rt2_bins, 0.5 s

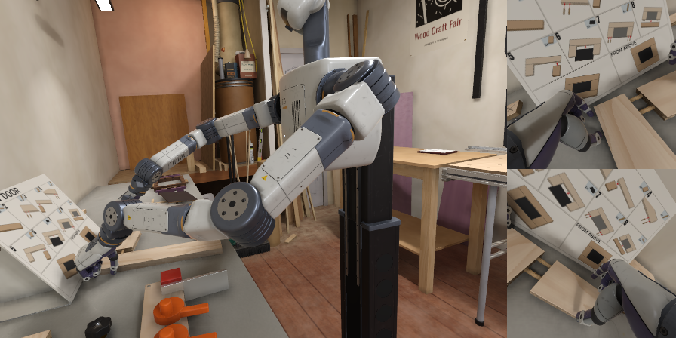R 674 -270 52, 2 -5 -100, 100 -5 3, 48, tips 15 4 125, 15 90 126, 6 44 74, -10 40 66, -21 39 60. L 688 -50 15, -2 -34 -94, -100 5 0, 18, tips 15 -24 124, 15 -71 125, 7 -43 74, -10 -40 66, -22 -39 60. Base. Camera 428 682 386, -24 -95 -18, -96 26 -8

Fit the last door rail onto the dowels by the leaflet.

0 128 85 119 190 130 129 192 128 141 128 128 116 128 128 128 128 128 128 128 128 128 128 127 129 129 128 128 128 205 128 128 128 128 128 128 128 128 128 128 128 128 128 128 128 128 128 128
